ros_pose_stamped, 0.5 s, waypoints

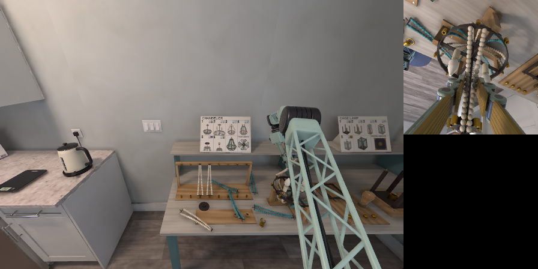R 842 -425 288, -55 -24 -80, 39 -92 0, 28. Base. Camera 72 209 881, 91 -1 -42, -1 -100 0
pose: {position: {x: 0.8418, y: -0.4252, z: 0.2883}, orientation: {x: 0.930, y: 0.190, z: -0.307, w: 0.064}}
gripper: {position: 0.0275}
base: {forward: 0.0000, left: 0.0000, turn_left: 0.000}

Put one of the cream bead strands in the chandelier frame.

pose: {position: {x: 0.8420, y: -0.4252, z: 0.2772}, orientation: {x: 0.931, y: 0.191, z: -0.305, w: 0.064}}
gripper: {position: 0.0001}
base: {forward: -0.0001, left: -0.0002, turn_left: 0.000}
